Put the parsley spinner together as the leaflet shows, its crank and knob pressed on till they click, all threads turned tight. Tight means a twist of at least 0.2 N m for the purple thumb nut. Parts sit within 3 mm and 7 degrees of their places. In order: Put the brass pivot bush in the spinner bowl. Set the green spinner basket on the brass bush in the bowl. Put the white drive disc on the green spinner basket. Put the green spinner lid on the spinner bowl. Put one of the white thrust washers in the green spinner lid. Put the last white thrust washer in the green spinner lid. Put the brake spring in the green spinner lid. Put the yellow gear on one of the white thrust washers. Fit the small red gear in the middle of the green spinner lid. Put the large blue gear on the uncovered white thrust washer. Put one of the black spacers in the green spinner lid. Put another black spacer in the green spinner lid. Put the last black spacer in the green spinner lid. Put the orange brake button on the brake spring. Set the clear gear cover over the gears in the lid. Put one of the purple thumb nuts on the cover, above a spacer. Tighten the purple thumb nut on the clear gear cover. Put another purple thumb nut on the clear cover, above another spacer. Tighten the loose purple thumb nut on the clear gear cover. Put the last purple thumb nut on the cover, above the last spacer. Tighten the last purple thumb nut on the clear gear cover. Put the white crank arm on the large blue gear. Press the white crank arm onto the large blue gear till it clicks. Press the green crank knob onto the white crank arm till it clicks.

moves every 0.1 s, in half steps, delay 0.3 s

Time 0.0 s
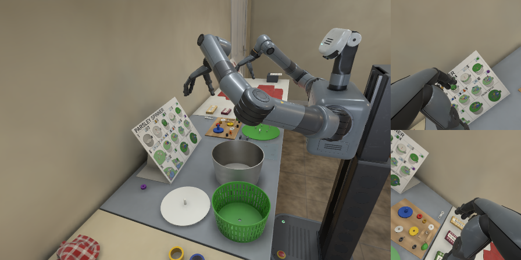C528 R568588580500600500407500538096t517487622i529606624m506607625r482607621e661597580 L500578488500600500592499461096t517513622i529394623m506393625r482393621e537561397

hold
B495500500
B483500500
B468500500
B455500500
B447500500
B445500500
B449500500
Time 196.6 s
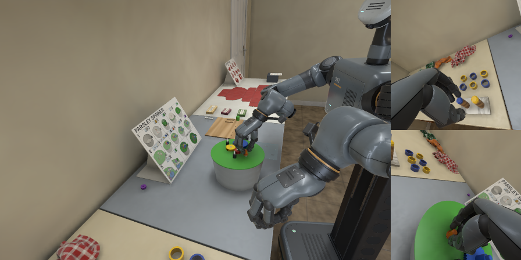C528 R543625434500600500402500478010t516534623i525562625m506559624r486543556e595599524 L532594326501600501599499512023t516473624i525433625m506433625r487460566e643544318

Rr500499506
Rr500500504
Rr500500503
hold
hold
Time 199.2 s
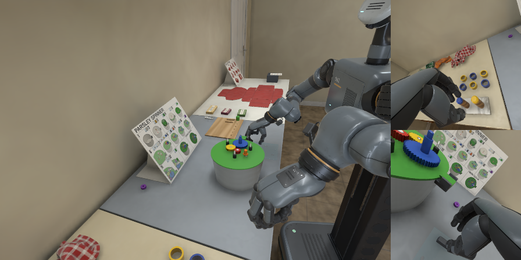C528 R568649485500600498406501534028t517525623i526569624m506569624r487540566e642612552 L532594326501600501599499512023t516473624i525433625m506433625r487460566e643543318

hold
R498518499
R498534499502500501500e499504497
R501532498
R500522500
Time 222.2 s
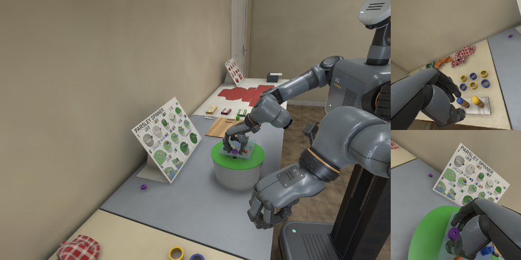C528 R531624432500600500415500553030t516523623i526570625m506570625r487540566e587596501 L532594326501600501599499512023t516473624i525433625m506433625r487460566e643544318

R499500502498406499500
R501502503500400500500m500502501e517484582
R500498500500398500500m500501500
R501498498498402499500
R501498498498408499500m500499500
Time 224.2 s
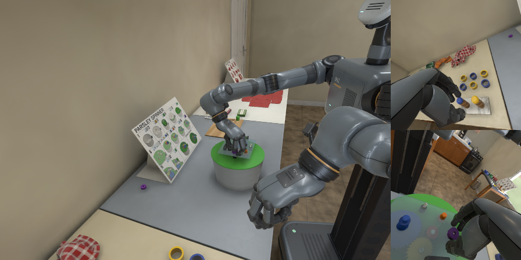C528 R530623432499600499574500433030t516524623i526570625m506570625r487540566e580577498 L532594326501600501599499512023t516473624i525433625m506433625r487460566e643544318

Rt500503500i500497500m500497500
Rt500505500i499495500m500495500 L499500502
R501500498i499494500m500495500
Rt500504500i500495500m500495500 L501500498
Rt500499500i500499500m500499500
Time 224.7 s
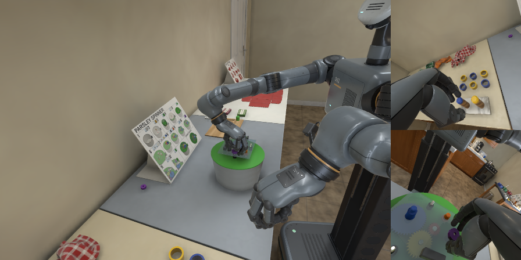C528 R531623433499600500584501445028t516524623i526569625m506569625r487540566e580573492 L532594326501600501599499512023t516473624i525433625m506433625r487460566e643544318

R500500500t501507499i500497499m500498499r500500499
Rt502514496i500494497m500495497r500500497
Rt502518495i499492497m500493497
R500500500500504500500m500493497r500500497
R500498500500526500500t501517495i499490498m500492497r500500497
R500498500500552500500r500500497e503514567
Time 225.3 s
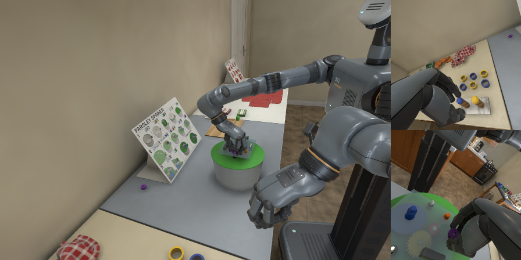C528 R531623433499600501584501445018t517529623i525563624m506564624r487540565e580573492 L532594326501600501599499512023t516473624i525433625m506433625r487460566e643544318

R500500500500576500500t502517494m500492497r500500497
R500500500499594502500t502519494i499489497m500491497r500500497
R498500499499598502500t502518494m500492497
R498500499497594501500r500501498e528508586
R498500499497588501500t502516495i499490497
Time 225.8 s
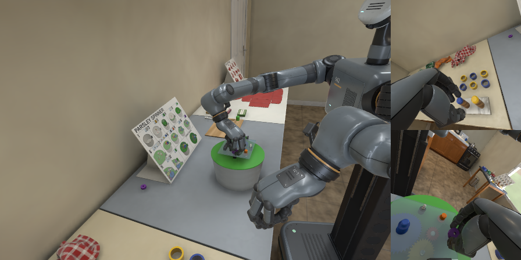C528 R531623432500600501559501419016t516530623i525563625m506563624r487540560e581576505 L532594326501600501599499512023t516473624i525433625m506433625r487460566e643544318

R498500499498584499500i499491497m500493497r500501499
R498500499498580499500t502515496m500494498r500501499
R498500499500576500500t502515496i499492497r500501499
R497500501500578500500r500501499
R497500501500582500500
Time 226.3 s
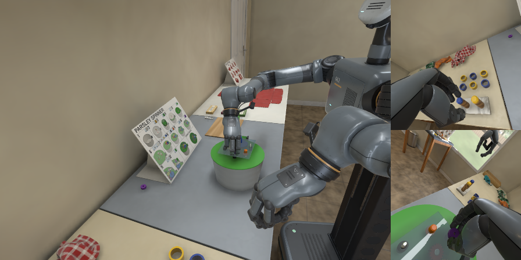C528 R531623432500600501478501402016t516530623i525563625m506563624r487541557e588579527 L532594326501600501599499512023t516473624i525433625m506433625r487460566e643543318

R497500501499588502500
R497500501499596502500 L499500502
R497500501500602500500
R497500501500606500500
R497500501500608500500
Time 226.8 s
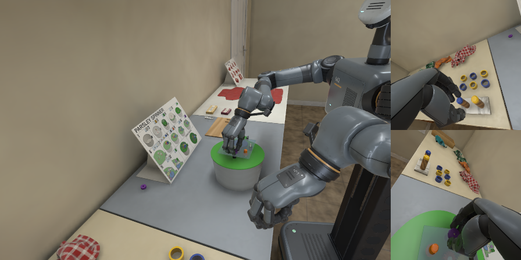C528 R531623432501600500417501444016t516529623i525562624m506562624r486543556e590582528 L532594326501600501599499512023t516473624i525433625m506433625r487460566e643543318

R497500501502604501500e480512406
R499500502503584499500
R499500502503560499500t502512497i500495499m500496499e490494443
R499500502503532499500t501504499i500498499m500498499
Rt500499500i500501500m500501500 L502498501
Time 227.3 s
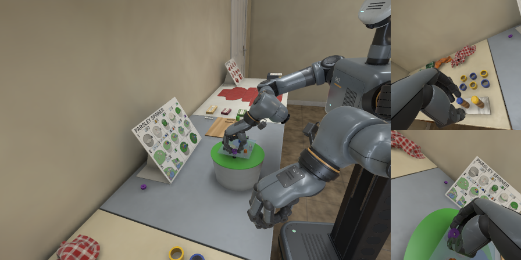C528 R531624432500600498407501537017t516529623i525562624m506562624r486543556e585588509 L532594326501600501599499512023t516473624i525433625m506433625r487460566e643543318

R500500500t500499500i500501500
R500500500500500500500t500499500i500502500m500502500
Rt500498500i500503500m500503500
Rt501496500i501505500m500506500r500499502
Rt501496500r500499505
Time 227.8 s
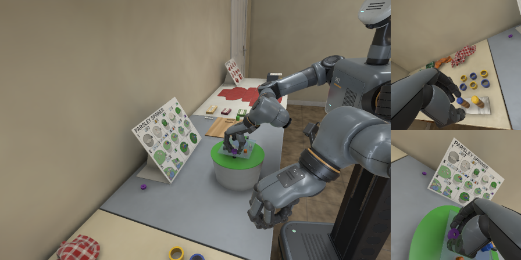C528 R531623432500600499421500561020t515527624i525564624m506564624r486543556e583588501 L532594326501600501599499512023t516473624i525433625m506433625r487460566e643544318

Rt501498500i500503500m500503500r500497506
Rr500498506
Ri500501500r500499505
Rr500500504 L500500500
hold
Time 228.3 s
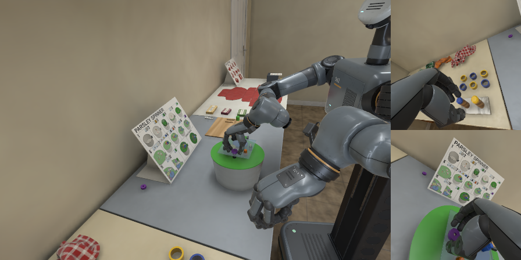C528 R531624432500600499421500562030t516523624i526569624m506570624r487541561e584588501 L532594326501600501599499512023t516473624i525433625m506433625r487460566e643544318

hold
R499500502500474500500
R499500502500442500500
R501500503500418500500e509482580
R501500503498402499500
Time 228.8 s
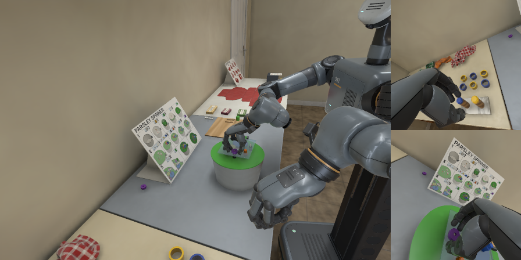C528 R531624432500600499421500562030t516523624i526570624m506570624r487540566e584588501 L532594326501600501599499512023t516473624i525433625m506433625r487460566e643544318

R500500500498392499500
R500500500500392500500e523480578
R503500499500398500500
R503498499498404499500
R500498500498412499500
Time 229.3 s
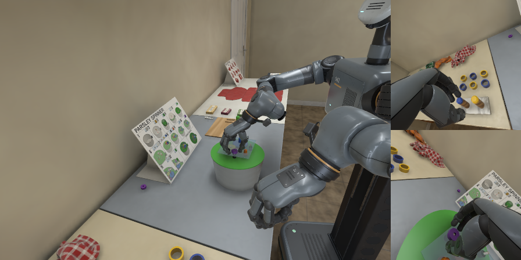C528 R531624432501600500400501499030t516523624i526570624m506570624r487540566e587584521 L532594326501600501599499512023t516473624i525433625m506433625r487460566e643543318

R500498500498420499500
R500498500498426499500
R500498500498426499500
R500496500498424499500
R501498498499424497500
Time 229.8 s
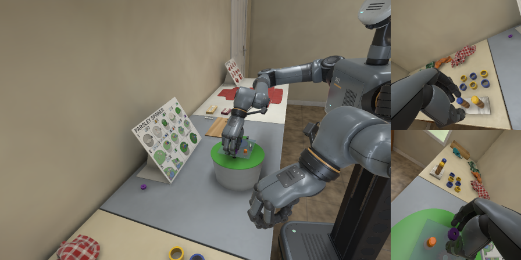C528 R531624432500600501444501417030t516523624i526570624m506570624r487540566e589578530 L532594326501600501599499512023t516473624i525433625m506433625r487460566e643544318

R500500500501418498500
R500500500500410500500
R500498500500404500500
R503498499501400498500
R503498499503414499500
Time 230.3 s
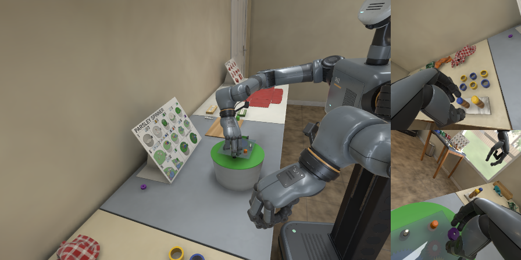C528 R531624433500600501512501401030t516523624i526570624m506570624r487540566e585577521 L532594326501600501599499512023t516473624i525433625m506433625r487460566e643544318

R503500499502434501500
R502500501502462501500
hold
R500500504 L500498504
Rt501503500i500498500m500498500e499492502
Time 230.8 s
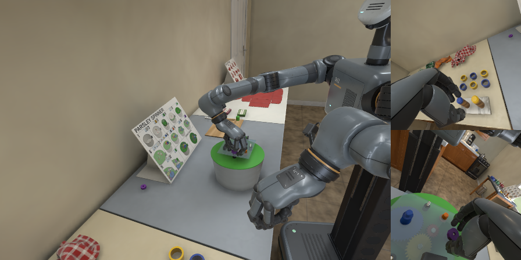C528 R530623432499600499580500440030t516523624i526570624m506570624r487540566e580573496 L532594326501600501599499512023t516473624i525433625m506433625r487460566e643544318

Rt501505500i500496500m500496500 L499500502
Rt500505500i500496500m500496500 L501502498
R501500498t500504500i500496500m500496500
Rt500499500i500496500m500496500
Rt500504499i500499500m500499500
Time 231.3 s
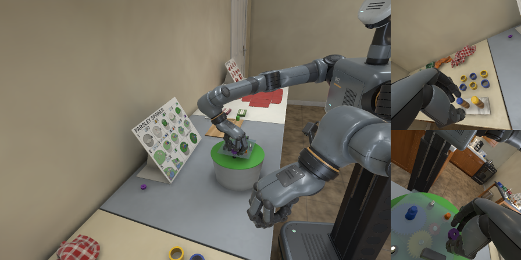C528 R530623433499600500583501445026t517526624i525568624m506568624r487540566e580572493 L532594327501600501599499512023t516473624i525433625m506433625r487460566e643543318

Rt501512497i500496499m500497498r500501498
Rt502519494i499493498m500494497r500500497
R500500500500504500500t502519494i499492497m500492497r500500497
R500500500500524500500t502519494i499490497m500490497r500500497
R500498500500546500500r500500497
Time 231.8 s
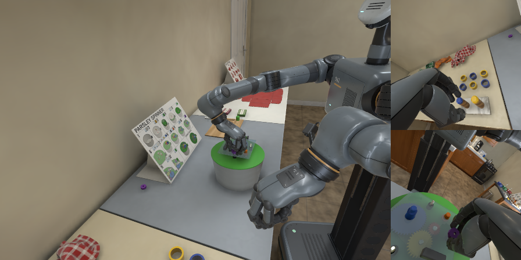C528 R530623433499600501583501445018t517530623i525564624m506564624r487540565e580572493 L532594326501600501599499512023t516473624i525433625m506433625r487460566e643543318

R499498502500570500500r500500497
R499500502500588500500t502518494r500500497e518516604
R499500502499592502500
R498500499499588502500r500501498
R498500499497580501500
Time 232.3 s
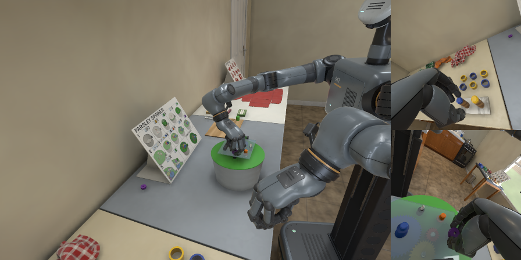C528 R531624433500600501554501416016t517531623i525564624m506563624r487540560e581575505 L532594326501600501599499512023t516473624i525433625m506433625r487460566e643543318

R498500499498574499500
R498500499498570499500r500501499e516486542
R497500501500566500500 L498500499
R497500501500566500500
R496500500499566502500
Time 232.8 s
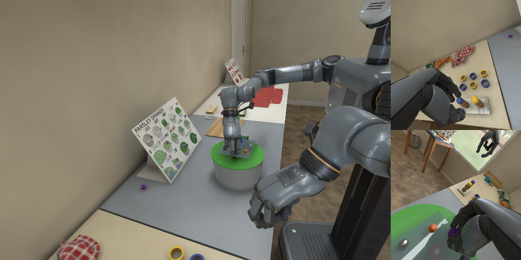C528 R531624433500600500481501402016t517531623i525563624m506563624r487541558e587576526 L532594326501600501599499512023t516473624i525433625m506433625r487460566e643543318

R496500500499568502500
R496500500500572500500
R496500500500580500500
R495500502500588500500
R495500502500594500500
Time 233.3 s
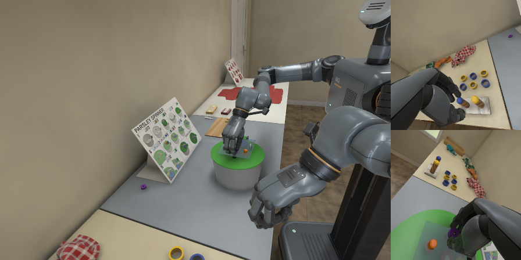C528 R531624432501600500427500431016t517530623i525563624m506562624r487542557e589575531 L532594326501600501599499512023t516473624i525433625m506433625r487460566e643544318

R495500502500598500500
R497500503502600501500e476512420
R497498503503596499500
R496498505503584499500e485506424
R498500504503564499500t502515496i500494498m500495498r500501499e486486442 L499500502
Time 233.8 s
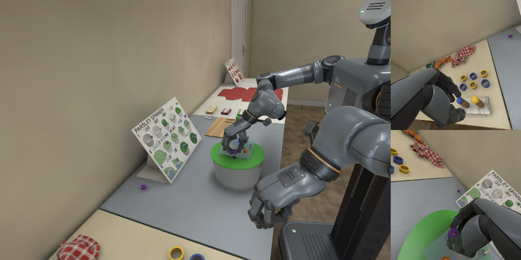C528 R531624432501600498400501509016t517530623i525563624m506562624r487542557e586581520 L532594326501600501599499512023t516473624i525433625m506433625r487460566e643544318

R498500504503536499500t501505499i500498499m500498499r500500499
Rt501500500i500501500m500501500r500499500
Rt501499500i500502500m500501500r500499501
Rt501499500i500502500m500502500 L499500502
R500500500t500499500i500503500m500503500 L500500500
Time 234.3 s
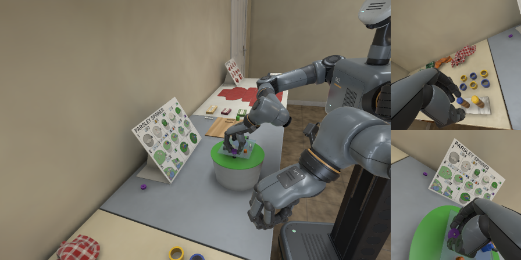C528 R531624432500600499421501561018t516528623i525563624m506563624r486542556e582581504 L532594326501600501599499512023t516473624i525433625m506433625r487460566e643544318

Rt500497499i500504500m500505500r500500501
Ri500504500m500505500r500499505
Rt500498500i500503500r500499505
Rr500499506
Rr500500505
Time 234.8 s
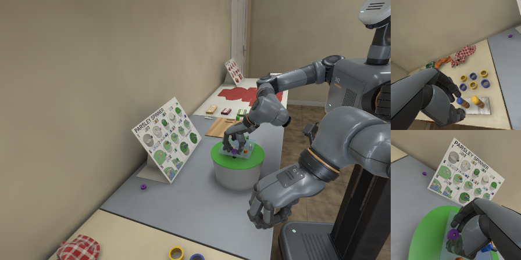C528 R530624433500600499421501561025t516525623i525566624m506566624r487542558e582581503 L532594326501600501599499512023t516473624i525433625m506433625r487460566e643544318

hold
Rr500500502
hold
hold
R500500500500476500500i500501501m500501501e500488524
R500500500500450500500
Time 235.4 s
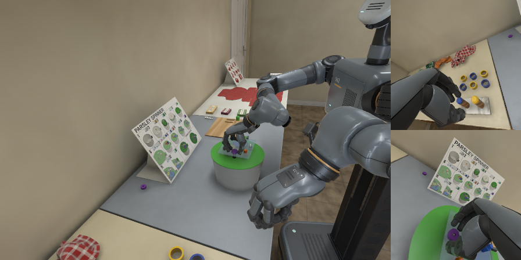C528 R530624433500600499421501561030t516523623i526569624m506569624r487540566e582581503 L532594326501600501599499512023t516473624i525433625m506433625r487460566e643544318

R499500502499426502500
R499500502498410499500e517484582
R501500503500402500500
R502500501500400500500
R503500499498404499500e522482560
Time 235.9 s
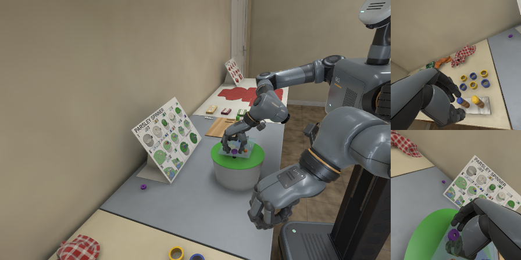C528 R531624432500600500403500523030t516523623i526570625m506570625r487540567e583579512 L532594326501600501599499512023t516473624i525433625m506433625r487460566e643544318

R501500498498410499500
R500500500498418499500
R499498502498424499500
R500498500498430499500
R500498500498436499500
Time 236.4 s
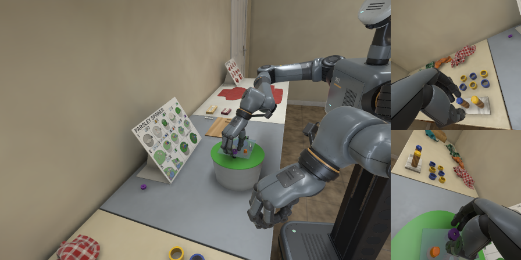C528 R531624432501600501420501440031t516523623i526570625m506570625r487540567e588574529 L532594326501600501599499512023t516473624i525433625m506433625r487460566e643544318

R500498500500438500500
R500498500500438500500
R500498500500434500500
R500500500500430500500
R500500500501424498500
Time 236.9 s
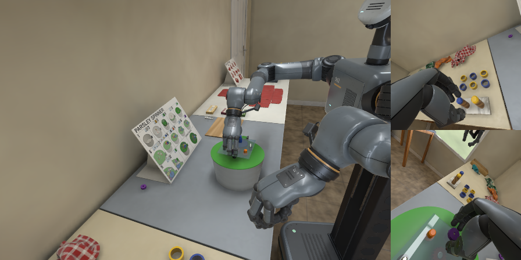C528 R531624433500600500470500404031t516523623i526570625m506570625r487540567e588570530 L532594326501600501599499512023t516473624i525433625m506433625r487460566e643544318

R500500500501416498500
R500500500500410500500
R500500500500408500500e477484394
R502500501502420501500
R502498501502440501500
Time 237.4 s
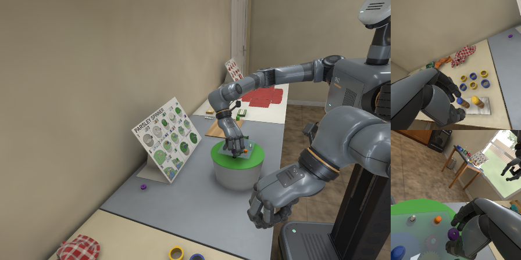C528 R531624433500600500532500405031t516523623i526570625m506570625r487540567e583573516 L532594326501600501599499512023t516473624i525433625m506433625r487460566e643544318

R502498501502466501500
hold
R500502504
R498500504502500501500t501503500i500495499m500496499
R499500502t501505500i499493499m500494499 L499500502
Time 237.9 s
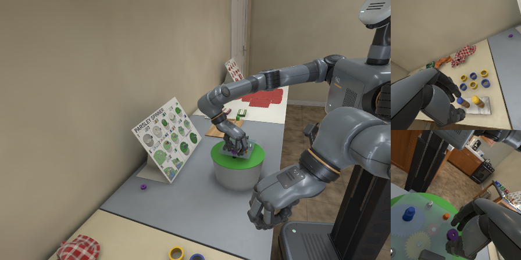C528 R531623432499600499582500443031t516523623i526570625m506570625r487540567e579570495 L532594326501600501599499512023t516473624i525433625m506433625r487460566e643544318

Rt500505500m500494500 L501500498
Rt500504500i500496500m500495500
R500500500t500501500i500501500m500501500
Rt501508498i500498499m500498498r500500498
Rt501516495i500494498m500494497r500500497
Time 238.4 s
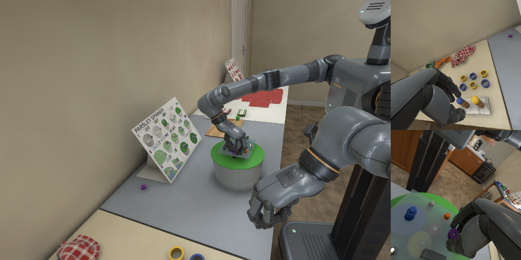C528 R531624433499600500582501443021t517527624i525564624m506564625r487540567e579570494 L532594326501600501599499512023t516473624i525433625m506433625r487460566e643544318

Rt502519494i499492498m500492497r500500497
R500500500500504500500m500492497r500500497
R500498500500524500500t502517495i499490498m500491497r500500497
R500498500500550500500i499490497r500500497
R500500500500574500500t502518495m500491497r500500497e508506591
R499500502500588500500
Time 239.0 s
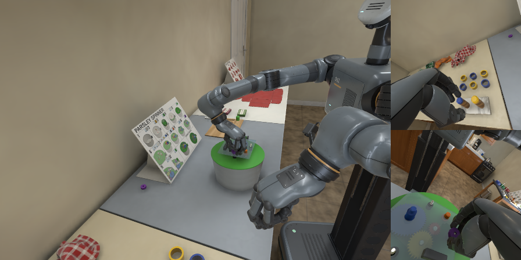C528 R530624433499600501580501440017t517530623i525563624m506564624r487540563e579570494 L532594326501600501599499512023t516473624i525433625m506433625r487460566e643544318

R499500502499592502500t502518494r500501497
R498500499497588501500
R498500499497580501500
R497500501498574499500r500501499
R497500501498566499500e513476534
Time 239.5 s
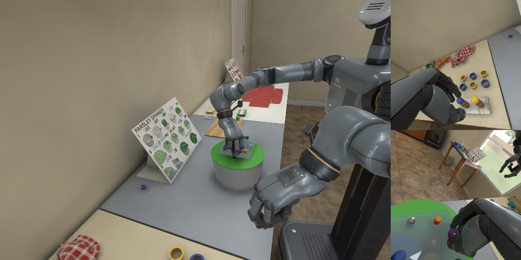C528 R531624433500600501520501402016t517530623i525563624m506563624r487541558e583572517 L532594326501600501599499512023t516473624i525433625m506433625r487460566e643544318

R498500499500562500500
R497500501500562500500
R497500501499562502500
R497500501499566502500
R497500501500570500500
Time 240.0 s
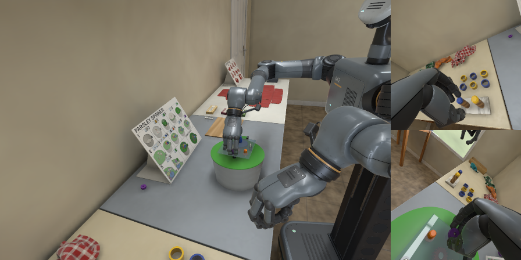C528 R531624433501600500457501410016t517530623i525563624m506563624r487542557e588567530 L532594326501600501599499512023t516473624i525433625m506433625r487460566e643543318

R496500500500578500500
R496500500500586500500
R497500503500594500500 L497500501
R497500503500598500500e475512437
R497500503500600500500
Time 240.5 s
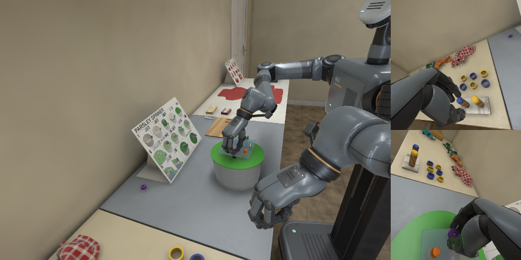C528 R531624432501600500410501456016t517530623i525562624m506562624r487542557e588570529 L532594326501600501599499512023t516473624i525433625m506433625r487460566e643543318

R497500503500598500500 L499500502
R498498504502584501500
R498500504503564499500t502515496i500494498m500495498r500501500e489494441
R499500502501534498500t501505499i500498499m500498499r500501500
R499498502500512500500t501500500i500501500m500501500r500499500
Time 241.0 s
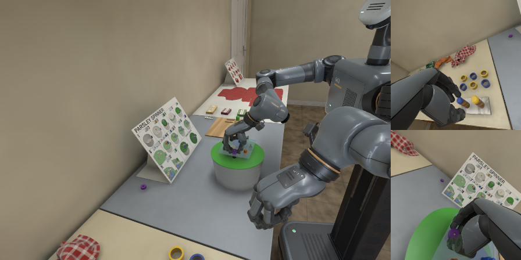C528 R531624432500600498410501543016t517529623i525562624m506562624r487542557e582575512 L532594326501600501599499512023t516473624i525433625m506433625r487460566e643544318

Rt500499500i500502500m500501500r500499500
Rt500499500i500502500m500502500 L502498501
Rt500499500i500503500m500503500
Rt500497499i500504500m500504500 L500500500
hold
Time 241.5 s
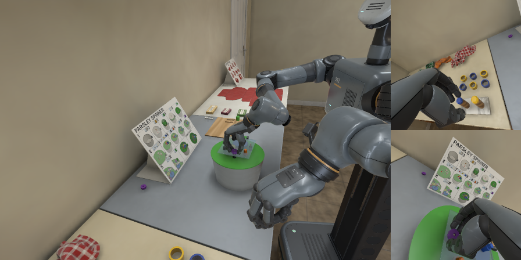C528 R530624433500600499422501562020t517527624i525563624m506563624r487542557e581575504 L532594326501600501599499512023t516473624i525433625m506433625r487460566e643544318

Rm500503500r500500501
Ri500502500r500499505
Rt500500501i500502501r500499505
Rr500499506
hold
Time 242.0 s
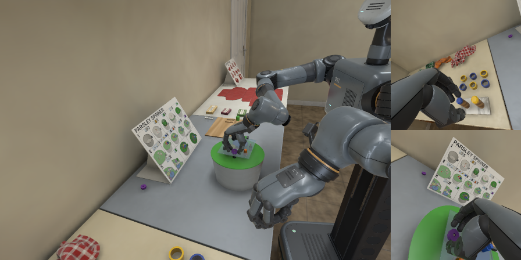C528 R530624433500600499422501562028t516523623i525568624m506568624r487542557e581575504 L532594326501600501599499512023t516473624i525433625m506433625r487460566e643544318

Rm500501500r500500503
R500500500r500500502
R500500500500496500500
R500500500500476500500m500501501
R500500500500450500500
R500502500500426500500e510480566
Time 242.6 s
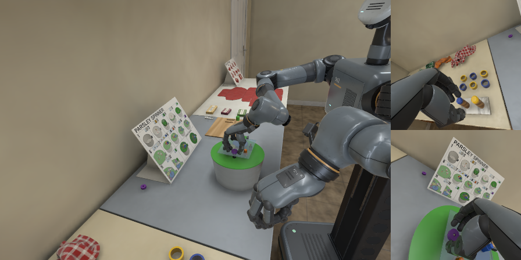C528 R530624433500600499422501562030t516523624i526570625m506569624r487541565e580575504 L532594326501600501599499512023t516473624i525433625m506433625r487460566e643544318

R500502500500410500500
R501500503500404500500
R501500503500404500500e525486572 L499500502
R501500498498406499500r500500501 L500500500
R501498498498410499500
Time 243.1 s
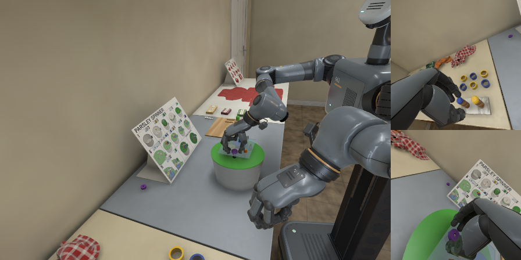C528 R531624432501600500401501514030t516523624i526570625m506570625r487540566e583572517 L532594326501600501599499512023t516473624i525433625m506433625r487460566e643543318

R500498500498418499500e512480527
R500498500498426499500
R500498500498434499500
R500498500498440499500
R500498500498442499500
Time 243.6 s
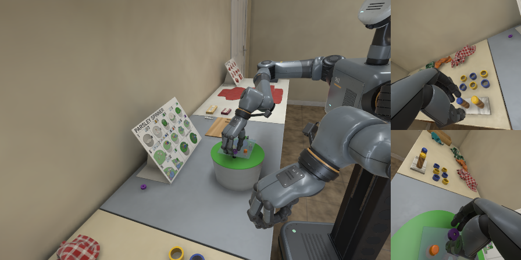C528 R531624433501600501424501435030t516523624i526570625m506570625r487540566e588567530 L532594326501600501599499512023t516473624i525433625m506433625r487460566e643544318

R500498500500442500500
R500500500500438500500
R500500500500434500500
R502500501501428498500
R502500501501422498500
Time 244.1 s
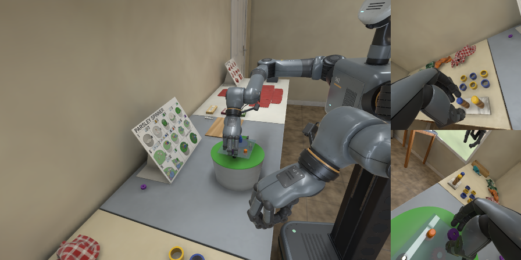C528 R531624433500600500472500404030t516523624i526570625m506570625r487540567e587566529 L532594326501600501599499512023t516473624i525433625m506433625r487460566e643543318

R500500500500412500500
R500500500502408501500e476494400
R500500500502420501500
R500498500502438501500
R502500501502466501500
